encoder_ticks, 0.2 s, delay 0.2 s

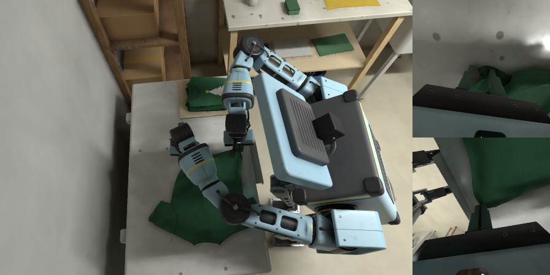R joints 149 31 -102 122 -63 82 -4, 374 -102 891, -15 -2 -99, 99 0 -15, 3. L joints 126 -6 -82 53 87 -97 146, 595 -60 865, 0 0 -100, -100 4 0, 34. Torso joints 286. Base. Camera 467 416 1940, 4 -47 -88, -100 -4 -3
3744,2403,888,3433,1330,2982,1998,3,3485,1976,1117,2646,3033,943,3714,34,286,0,0,2048

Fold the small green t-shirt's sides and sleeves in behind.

3744,2403,888,3433,1330,2983,1998,4,3482,1984,1118,2669,3032,942,3728,23,286,0,0,2048
